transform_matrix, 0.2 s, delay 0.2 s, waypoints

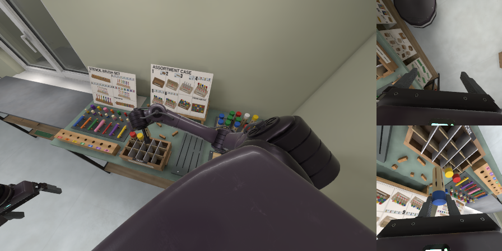R 580 -129 1069, 55 -12 -83, 20 98 -1, 34. L 510 344 1067, 0 0 -100, 0 100 0, 110. Base. Head -41 54. Camera 113 -45 1632, 44 -38 -81, -65 -76 0
right matrix: -0.810 0.201 0.551 0.580 0.163 0.980 -0.118 -0.129 -0.563 -0.006 -0.826 1.069; gripper: 0.034
left matrix: -1.000 0.000 -0.003 0.510 0.000 1.000 -0.003 0.344 0.003 -0.003 -1.000 1.067; gripper: 0.110
base: 0.000 0.000 0.000
head: -0.711 0.948

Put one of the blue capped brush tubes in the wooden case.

right matrix: -0.809 0.199 0.554 0.586 0.163 0.980 -0.113 -0.117 -0.565 -0.001 -0.825 1.069; gripper: 0.031
left matrix: -1.000 0.000 -0.001 0.510 0.000 1.000 -0.002 0.344 0.001 -0.002 -1.000 1.067
base: 0.000 0.001 0.001
